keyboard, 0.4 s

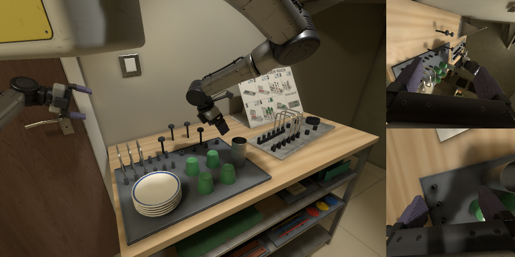R 82 339 694, 45 88 17, 38 -1 -93, 94. L -425 208 677, 76 45 48, 44 -89 14, 94. Base. Camera 474, -3 45 89, 100 6 0

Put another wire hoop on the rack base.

R> a87 r11 s32 k3 q1 j8
